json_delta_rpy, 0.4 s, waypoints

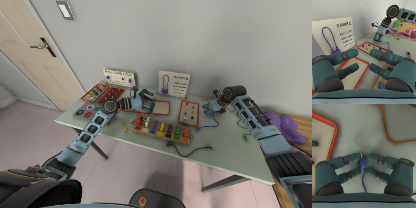R 637 -224 0, 29 10 -95, 33 -95 0, 13, tips 19 -15 109, 19 15 109, -19 14 109, -19 -14 109. L 524 111 141, 58 -80 -17, -81 -59 0, 21, tips 19 18 109, 19 -18 109, -19 -19 109, -19 19 109. Base. Camera 131 18 513, 69 16 -71, 22 -97 0

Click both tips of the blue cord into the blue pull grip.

{"right": {"position": {"x": -1.3, "y": -1.4, "z": -3.0}, "rotation": {"roll": 0.1, "pitch": -0.1, "yaw": 0.0}, "grip": 0.06, "thumb": {"thumb_x": 0.0, "thumb_y": 5.0, "thumb_z": 0.0}, "index": {"index_x": 0.0, "index_y": -5.0, "index_z": 0.0}, "middle": {"middle_x": 0.0, "middle_y": -5.5, "middle_z": -0.1}, "ring": {"ring_x": 0.0, "ring_y": 5.3, "ring_z": 0.0}}, "left": {"position": {"x": -0.2, "y": 0.0, "z": 0.1}, "index": {"index_x": 0.0, "index_y": 0.2, "index_z": -0.1}, "middle": {"middle_x": 0.0, "middle_y": 0.1, "middle_z": -0.1}, "ring": {"ring_x": 0.0, "ring_y": 0.2, "ring_z": 0.1}}, "base": {"forward": 0.0, "left": 0.2, "turn_left": 0.0}}
